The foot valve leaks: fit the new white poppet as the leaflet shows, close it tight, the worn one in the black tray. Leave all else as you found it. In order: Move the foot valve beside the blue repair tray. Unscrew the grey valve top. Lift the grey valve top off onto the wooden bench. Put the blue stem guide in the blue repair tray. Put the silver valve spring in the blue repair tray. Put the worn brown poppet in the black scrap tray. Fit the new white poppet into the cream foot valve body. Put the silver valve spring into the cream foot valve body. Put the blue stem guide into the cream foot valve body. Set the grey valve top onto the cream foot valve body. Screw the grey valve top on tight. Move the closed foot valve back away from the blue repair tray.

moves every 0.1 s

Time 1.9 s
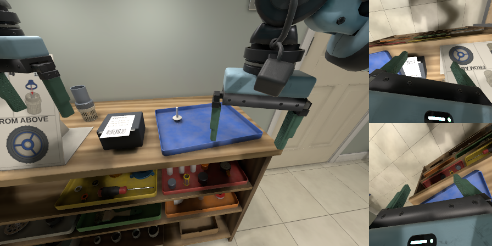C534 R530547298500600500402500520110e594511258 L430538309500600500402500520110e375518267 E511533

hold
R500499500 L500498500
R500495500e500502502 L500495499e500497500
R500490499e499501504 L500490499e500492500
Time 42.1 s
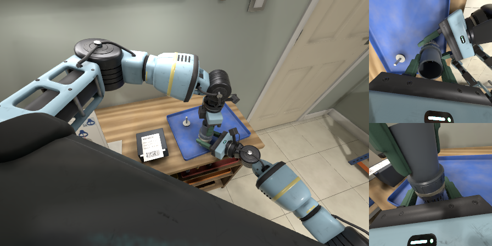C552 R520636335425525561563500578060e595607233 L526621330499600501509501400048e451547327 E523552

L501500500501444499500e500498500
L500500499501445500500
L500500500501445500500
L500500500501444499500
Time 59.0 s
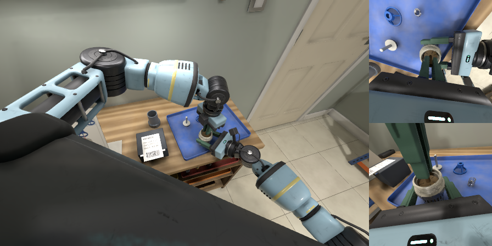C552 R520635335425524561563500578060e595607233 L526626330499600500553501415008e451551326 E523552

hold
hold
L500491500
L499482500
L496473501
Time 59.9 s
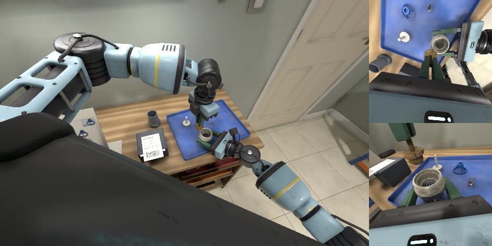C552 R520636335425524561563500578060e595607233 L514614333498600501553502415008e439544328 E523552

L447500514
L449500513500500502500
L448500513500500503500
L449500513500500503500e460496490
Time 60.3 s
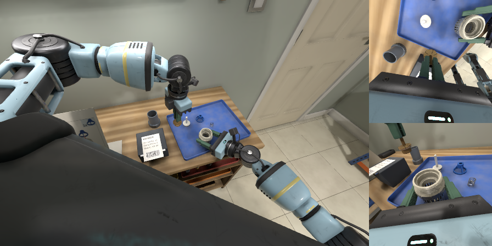C552 R521636335425524561563500578060e595607233 L492614339494600501553503415008e420543325 E523552

L449500514500500503500e461495488
L448500513e463498486
L448500513499500502500e464499484
L448500513499500503500
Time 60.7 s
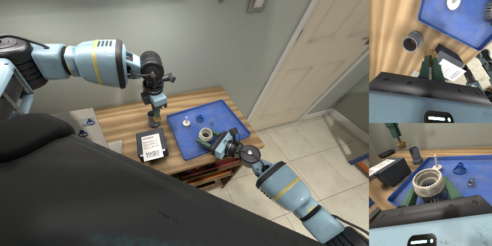C552 R521635335425524561563500578060e595607233 L469614345491600500552505415008e403542319 E523552

L449500514500500503500
L448500514
L448500513500500502500
L448500513500500503500
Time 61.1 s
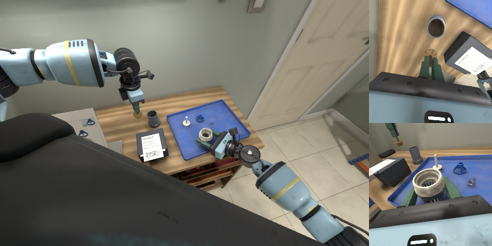C552 R521636335425524561563500578060e595607233 L447614351488599500552507415008e389543311 E523552

L448500512500500503500
L448500509500500503500
L448500505
L447500502500500502500
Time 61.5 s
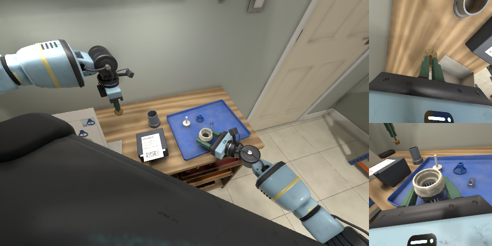C552 R521636335425524561563500578060e595607233 L427614355484599500552508415008e379544302 E523552

L447500500500500503500
L447500500
L446500500500499502500
L447500500500500502500
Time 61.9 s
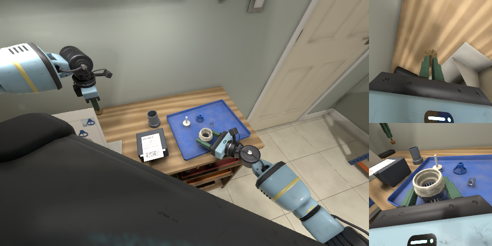C552 R521636335425524561563500578060e595607233 L401614356481598500552510415008e371545291 E523552

L447500500500500503500
L447500500500500503500
L447500500500500503500
L447500500
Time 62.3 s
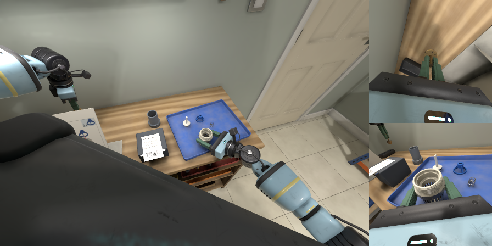C552 R521636335425524561563500578060e595607233 L378614356477597500551512415008e366546284 E523552

L447500500500500502500
L446500500500500503500
L446500500
L448500501501500502500
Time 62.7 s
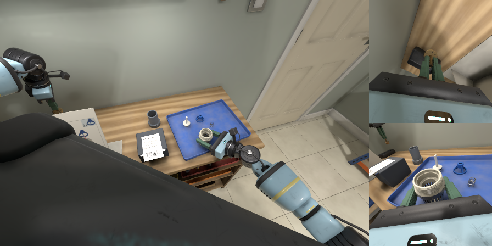C552 R521636335425524561563500578060e595607233 L354614357474597499551513415008e365546281 E523552

L449501501501500503500
L456508500
L467516501500500502500
L481520501
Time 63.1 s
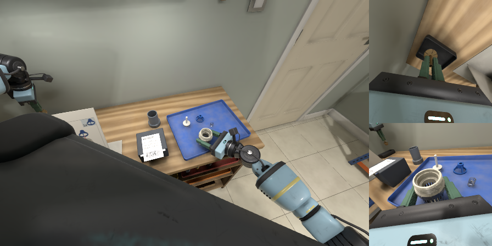C552 R521636335425524561563500578060e595607233 L335617357471596500551515415008e366547283 E523552

L493518501
L499510500
hold
hold
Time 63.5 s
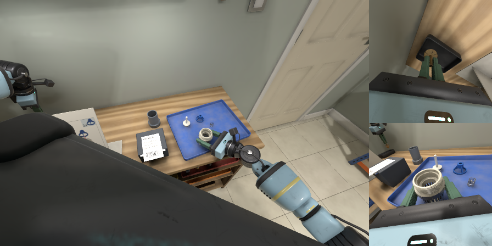C552 R521636335425524561563500578060e595607233 L333622357471596500550515415008e367547285 E523552

hold
L495506499
L490512499
L489520499
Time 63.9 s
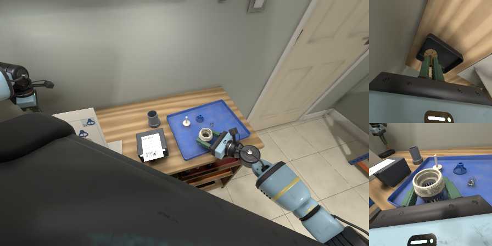C552 R520636335425524561563500578060e595607233 L332624357471596500550515415008e367548286 E523552

L491525500
L495523499
L499518500
L500514500
